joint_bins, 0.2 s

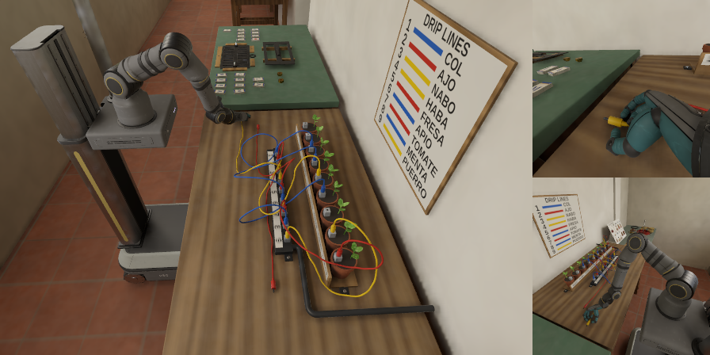R joints 21 56 23 120 127 35 -122, 453 173 825, -9 74 -67, 100 6 -7, 12, tips 14 22 91, 15 57 91, 5 36 62. Torso joints 593. Base. Camera 514 -1036 1613, 4 71 -70, 100 -5 0

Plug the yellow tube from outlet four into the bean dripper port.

127 130 127 127 129 129 127 38 128 128 128 128 128 128 128 128 128 128 128 128 128
